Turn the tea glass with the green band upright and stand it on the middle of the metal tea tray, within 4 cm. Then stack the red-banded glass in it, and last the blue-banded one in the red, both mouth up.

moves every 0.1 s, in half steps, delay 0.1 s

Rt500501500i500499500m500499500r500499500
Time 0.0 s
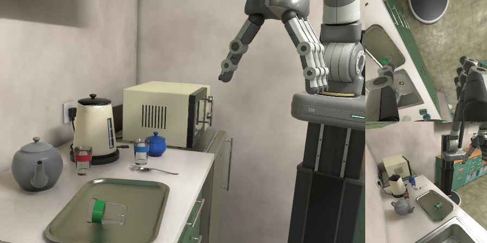C513 R540512411500600500581500441152t500408676i530590678m500590678r470590678e596414487

R500500500500516500500t500509500i500491500m500491500r500491500
R500500500500540500500t500512500i500488500m500488500r500488500
R500500500500564500500t500511499i500489499m500489499r500489499
R500500500500584500500t500508499i500490499m500490499r500490499
R500498500500594500500t500507500i500489500m500489500r500489500
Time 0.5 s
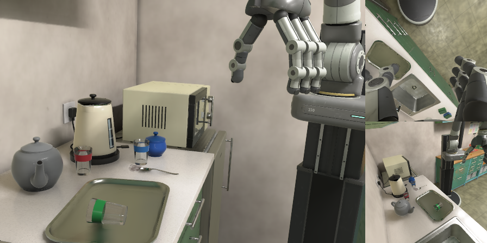C513 R540512411500600500553500415133t500420676i530576678m500576678r470576678e597414487

R500498500500596500500t500506500i500488500m500488500r500488500
R500500500500596500500t500507500i500488500m500488500r500488500
R500500500500596500500t500507499i500488500m500488500r500488500
R500500500500594500500t500508499i500488500m500488500r500488500
R500500500500594500500t500509500i500488500m500488500r500488500
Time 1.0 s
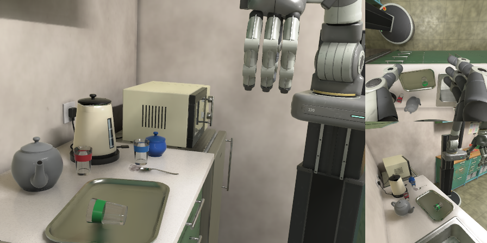C513 R540512411500600500463500407105t500430676i530558678m500558678r470558678e598414485

R500500500500594500500t500510500i500495500m500495500r500495500
R500500500500590500500t500511500i500495500m500495500r500495500
R500502502500580500500t500511500
R489510505500564498500t500511500
R477518507503546496500t500503500i500497500m500497500r500497500
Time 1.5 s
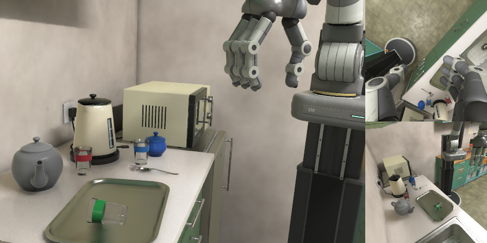C513 R540512411500600500406500465082t500444676i530549678m500549678r470549678e600414484

R461532509503538496500t500501500i500499500m500499500r500499500
R448542511503536496500t500504500i500498500m500498500r500498500
R441546517503536496500t500513498i500494499m500494499r500494499
R439548518501536496500t500501500i500499500m500499500r500499500
R437550516501536496500t500499500i500502500m500502500r500502500
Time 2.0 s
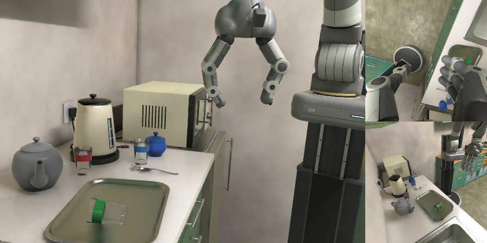C513 R527523414505600502400505503068t500453675i530544678m500544678r470544678e592418477

R437550516503536496500
R439550518503536496500
R439550518501536496500
R439550518501536496500
R439550516503536496500
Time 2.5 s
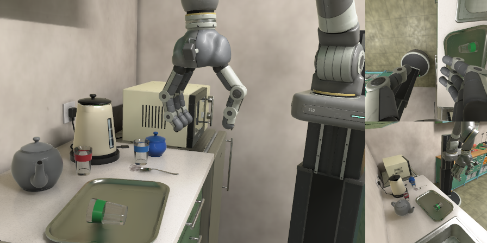C513 R508538420511599501409510541074t500450676i530547678m500547678r470547678e577430468

R437550516503538496500
R437550516501538496500
R439550518500536498500
R439550518502536498500
R439550516503536496500
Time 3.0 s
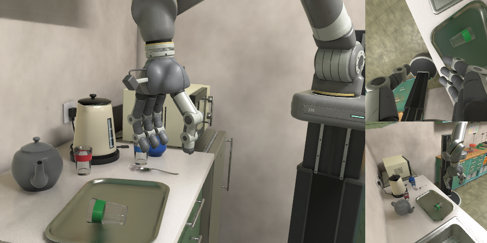C513 R493551424515599499428512568074t500450676i530547678m500547678r470547678e565440464

R439550518503536496500
R437550518502536498500
R439550518500536498500
R439550516501538496500
R439550518503538496500
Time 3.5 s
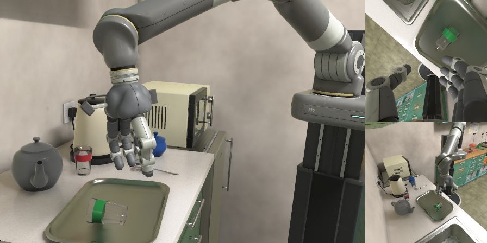C513 R474566429519598495460512591074t500450676i530547678m500547678r470547678e548462462

R441548517503536496500
R446546515500536498500
R452540514500536498500
R458534513501536496500
R466524510500530498500
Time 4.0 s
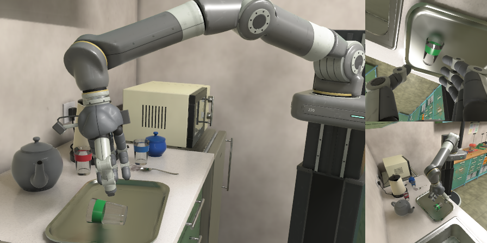C513 R461577433520597491491511599074t500450676i530547678m500547678r470547678e538479465

R477516507502522498500
R490506503500512500500
R498504500
hold
hold
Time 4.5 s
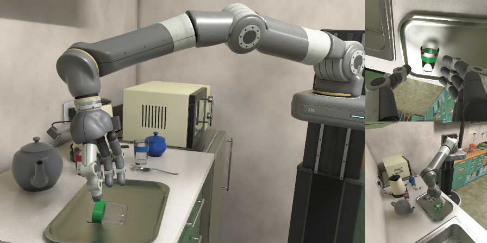C513 R457581434520597488505511599074t500450676i530547678m500547678r470547678e534488468

R502516502502500500500
R503534504504502499500
R502552502
R500560502
R502550502
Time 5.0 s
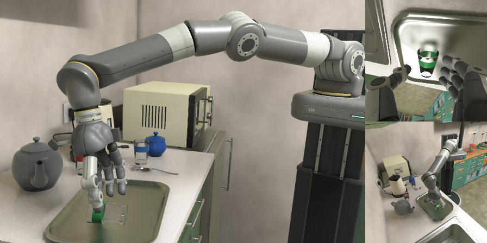C513 R457590435521597490506509599074t500450676i530547678m500547678r470547678e534492468

R500532500
R500514500
hold
hold
Rt500504500i500496500m500496500r500496500
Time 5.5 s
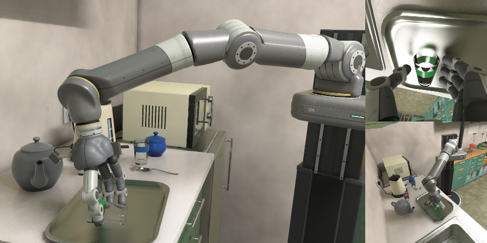C513 R457596435521597490506509599074t500450676i530547678m500547678r470547678e533497468

Rt500512500i500488500m500488500r500488500
Rt500512500i500488500m500488500r500488500
Rt500512500i500488500m500488500r500488500
R500500500t500504500i500499500m500499500r500499500
Rt500505499i500498500m500498500r500498500
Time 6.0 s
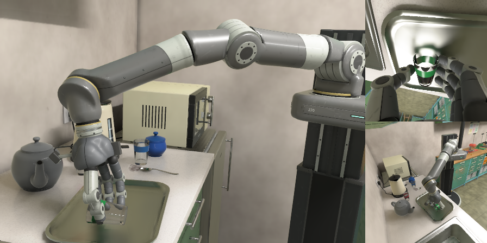C513 R457596435521597490506509599049t500462676i530535678m500534678r470534678e533497468

Rt500513497i500494499m500495499r500495499
Rt500520494i500488497m500490498r500490498
R500498500r500492498
R500492500t500520494i500485497m500486497r500490498
R500484500501500504500i500485497
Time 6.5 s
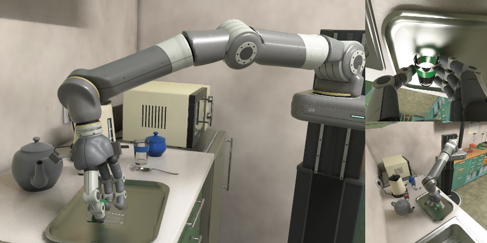C513 R457595435521597490506509599046t500465675i530536678m500534678r470532678e533497468

R503476504501500510500
R505468507502500518500m500487497
R507466509501500524500
R509468509501498526500
R509474509503498525500
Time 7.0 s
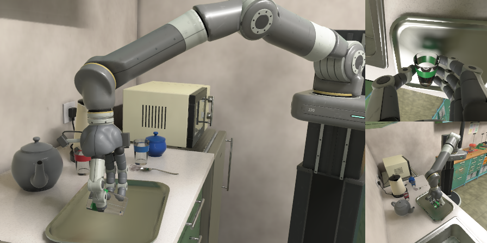C513 R458588437503599490504510599046t500465675i530535678m500534678r470531678e542474462

R507482507502500516500
R503490504501500508500
hold
hold
R500498500
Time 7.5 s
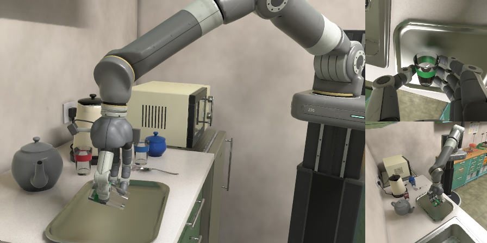C513 R459585438495599491503509600046t500465675i530535678m500534678r470531678e546467461

hold
hold
R502498502501500504500
R503496504501500510500
R507492507500500518500
R509492509501500526500
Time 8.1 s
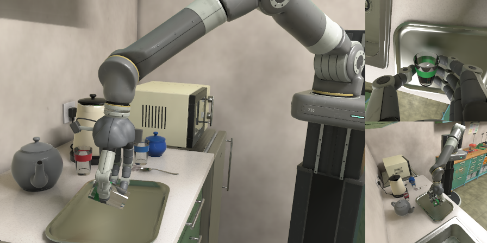C513 R459584439487599491502509600046t500465675i530535678m500534678r470531678e550462460

R510490513502500533500
R512490516501498536500
R512492516501498538500
R510496515501500538500
R510500515501500538500
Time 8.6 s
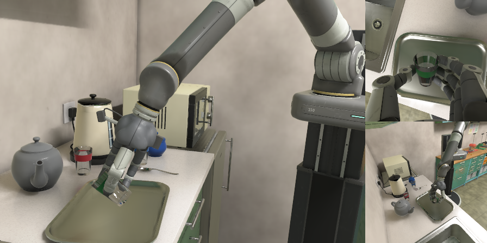C513 R461582442458590492499508600046t500465675i530535678m500534678r470531678e558451459

R510504517503500539500
R510504517503500539500
R510508515501498538500e479506519
R508510513501498538500
R506512513501498538500
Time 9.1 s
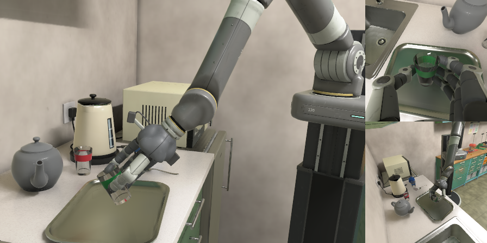C513 R463583447428569493495506600046t500465675i530535678m500534678r470531678e557447466

R506514513501500538500
R508516513499500538500
R506516513499498536500
R505516511502498533500
R503510506501500522500
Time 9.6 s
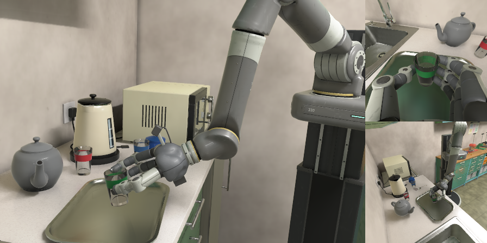C513 R465587451409541492493503600046t500465675i530535678m500534678r470531678e551460459

R501506504500500514500
hold
R500500502
hold
hold
R500512500500500502500
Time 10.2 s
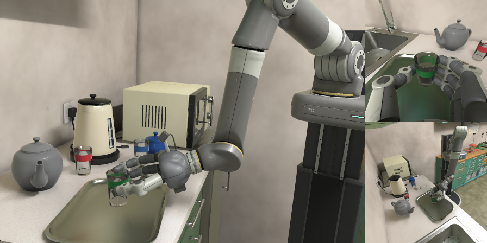C513 R465588451406533492492502600046t500465675i530535678m500534678r470531678e550468455

R500524500499500504500
R500522500
R500512498t500514497i500489498m500490498r500493498
Rt500505499i500496499m500497499r500498499
Rt500499500i500501500m500501500r500501500
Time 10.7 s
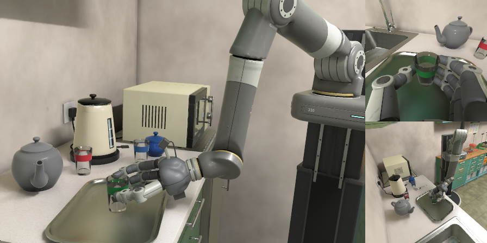C513 R465592451405531492492502600046t500465675i530535678m500534678r470531678e548473454

Rt500498500i500502500m500502500r500502500
Rt500497500i500503500m500503500r500504500
Rt500497500i500504500m500504500r500505500
Rt500488500i500512500m500511500r500514500
Rt500489500i500509500m500510500
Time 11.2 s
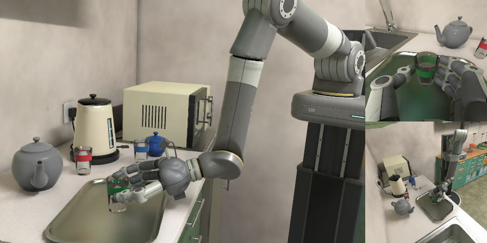C513 R465592451405531492492502600053t500461675i530539678m500537678r470535678e548473454

hold
hold
hold
hold
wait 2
R510492501
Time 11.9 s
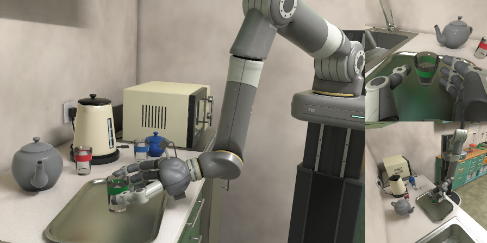C513 R465592451405531492492502600073t500451675i530547678m500547678r470547678e548473454

R522480503
R538464503
R547450508504500499500
R527440524515498494500
R497438542524496487500
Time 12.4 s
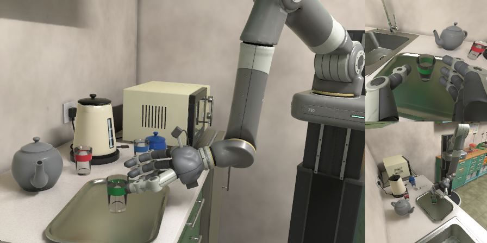C513 R474581454406534493491497600073t500451675i530547678m500547678r470547678e554460456

R471446551529492482500
R457454555531492480500
R451460552531492480500
R451464548531490480500
R453470550529488478500
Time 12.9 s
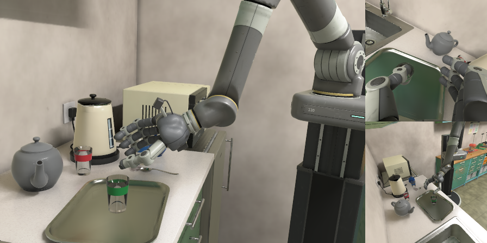C513 R464570467413549497482474595073t500451675i530547678m500547678r470547678e559444466

R453474552527488477500
R453480550525486477500
R453484548523484475500
R453490550523484475500
R455496551522482473500
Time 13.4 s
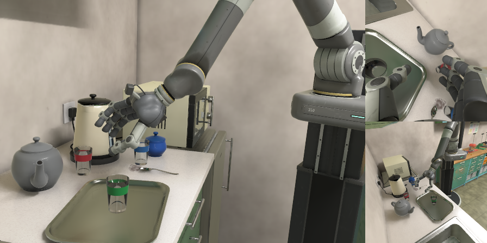C513 R451564481426568501462457582073t500451675i530547678m500547678r470547678e560437477

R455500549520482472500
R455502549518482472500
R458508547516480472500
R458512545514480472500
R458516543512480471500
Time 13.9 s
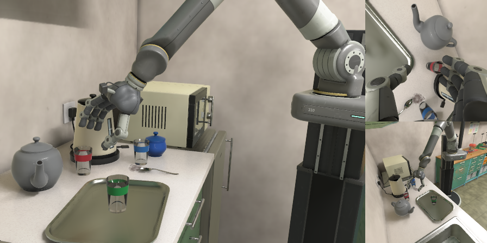C513 R439566495446584503436457564073t500451675i530547678m500547678r470547678e550440493

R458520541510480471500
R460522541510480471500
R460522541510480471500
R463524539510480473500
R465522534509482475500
